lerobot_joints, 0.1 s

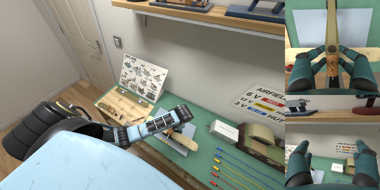R joints 17 55 32 144 -115 85 -62, 444 -306 588, 94 18 -29, 17 -98 -5, 112, tips 19 -66 131, 19 66 131, -19 66 131, -19 -66 131. L joints 13 -6 -38 93 -2 -101 126, 416 1 110, 14 1 -99, -4 -100 -2, 26, tips 19 20 130, 19 -22 131, -19 -21 130, -19 21 130. Torso joints 855. Base. Head 33 52. Camera 116 39 729, 52 34 -79, 54 -84 0
{"right_j1.pos": 17.4, "right_j2.pos": 55.0, "right_j3.pos": 32.3, "right_j4.pos": 143.8, "right_j5.pos": -114.5, "right_j6.pos": 85.0, "right_j7.pos": -61.9, "right_grip.pos": 100, "right_thumb_x.pos": 18.6, "right_thumb_y.pos": -65.9, "right_thumb_z.pos": 131.2, "right_index_x.pos": 18.6, "right_index_y.pos": 65.7, "right_index_z.pos": 131.2, "right_middle_x.pos": -18.6, "right_middle_y.pos": 65.7, "right_middle_z.pos": 131.2, "right_ring_x.pos": -18.6, "right_ring_y.pos": -65.7, "right_ring_z.pos": 131.2, "left_j1.pos": 13.0, "left_j2.pos": -6.1, "left_j3.pos": -38.4, "left_j4.pos": 93.5, "left_j5.pos": -2.3, "left_j6.pos": -101.3, "left_j7.pos": 126.2, "left_grip.pos": 23, "left_thumb_x.pos": 18.6, "left_thumb_y.pos": 20.2, "left_thumb_z.pos": 130.4, "left_index_x.pos": 18.6, "left_index_y.pos": -22.2, "left_index_z.pos": 130.5, "left_middle_x.pos": -18.6, "left_middle_y.pos": -21.4, "left_middle_z.pos": 130.5, "left_ring_x.pos": -18.6, "left_ring_y.pos": 21.1, "left_ring_z.pos": 130.3, "t1.pos": 855.3, "forward.pos": 0.0, "left.pos": 0.0, "turn_left.pos": 0.0, "pan.pos": 33.0, "tilt.pos": 52.0}

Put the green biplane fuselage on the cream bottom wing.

{"right_j1.pos": 17.4, "right_j2.pos": 55.0, "right_j3.pos": 32.2, "right_j4.pos": 143.8, "right_j5.pos": -114.5, "right_j6.pos": 85.0, "right_j7.pos": -61.9, "right_grip.pos": 100, "right_thumb_x.pos": 18.6, "right_thumb_y.pos": -65.8, "right_thumb_z.pos": 131.2, "right_index_x.pos": 18.6, "right_index_y.pos": 65.7, "right_index_z.pos": 131.2, "right_middle_x.pos": -18.6, "right_middle_y.pos": 65.7, "right_middle_z.pos": 131.2, "right_ring_x.pos": -18.6, "right_ring_y.pos": -65.7, "right_ring_z.pos": 131.2, "left_j1.pos": 13.0, "left_j2.pos": -6.1, "left_j3.pos": -38.4, "left_j4.pos": 93.2, "left_j5.pos": -2.3, "left_j6.pos": -101.0, "left_j7.pos": 126.3, "left_grip.pos": 10, "left_thumb_x.pos": 18.6, "left_thumb_y.pos": 6.8, "left_thumb_z.pos": 125.9, "left_index_x.pos": 18.6, "left_index_y.pos": -1.2, "left_index_z.pos": 122.8, "left_middle_x.pos": -18.6, "left_middle_y.pos": -0.4, "left_middle_z.pos": 122.5, "left_ring_x.pos": -18.6, "left_ring_y.pos": 0.7, "left_ring_z.pos": 122.7, "t1.pos": 855.4, "forward.pos": 0.0, "left.pos": 0.0, "turn_left.pos": 0.0, "pan.pos": 33.0, "tilt.pos": 52.0}
